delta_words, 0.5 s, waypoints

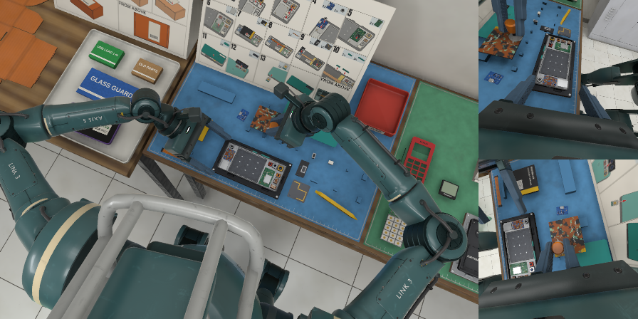R 74 889 351, -46 86 20, 40 0 91, 20. L -63 905 289, 70 64 -32, -40 -1 -91, 86. Base. Camera 949, -1 96 29, 100 1 0

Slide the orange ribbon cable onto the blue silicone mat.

R left 78 down 3 away 77 tipaway 0 close 20 L right 0 tipaway 0 B500500500
